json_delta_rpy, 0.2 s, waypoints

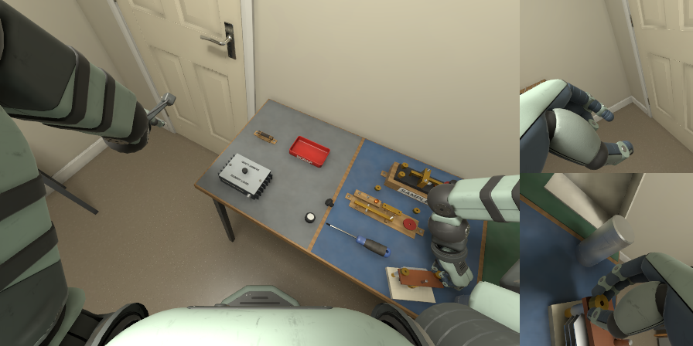R 220 -481 79, 0 -1 -100, -81 -59 0, 11, tips 10 28 103, 20 49 104, 6 54 105, -8 36 47. L 541 261 329, 53 -19 -83, -56 -81 -18, 18, tips 13 -18 105, 13 -61 106, 6 -37 62, -9 -34 55. Base. Head 0 58. Camera 123 -2 745, 53 0 -85, 0 -100 0

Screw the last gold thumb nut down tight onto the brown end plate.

{"right": {"position": {"x": -1.0, "y": 2.1, "z": 0.0}, "rotation": {"roll": 0.3, "pitch": 0.0, "yaw": -0.2}, "grip": 0.00, "thumb": {"thumb_x": 5.0, "thumb_y": 17.0, "thumb_z": -6.0}, "index": {"index_x": -1.0, "index_y": -4.0, "index_z": -1.0}, "middle": {"middle_x": -1.0, "middle_y": -10.0, "middle_z": -4.0}, "ring": {"ring_x": 0.0, "ring_y": 0.2, "ring_z": -0.3}}, "left": {"position": {"x": 0.0, "y": 0.2, "z": 0.1}, "thumb": {"thumb_x": -0.2, "thumb_y": -0.2, "thumb_z": 0.2}, "index": {"index_x": -0.3, "index_y": -0.6, "index_z": -0.1}, "middle": {"middle_x": 0.0, "middle_y": -0.1, "middle_z": 0.2}, "ring": {"ring_x": 0.0, "ring_y": 0.0, "ring_z": 0.1}}, "base": {"forward": 0.0, "left": 0.1, "turn_left": 0.0}, "head": {"pan": -0.1, "tilt": -0.1}}
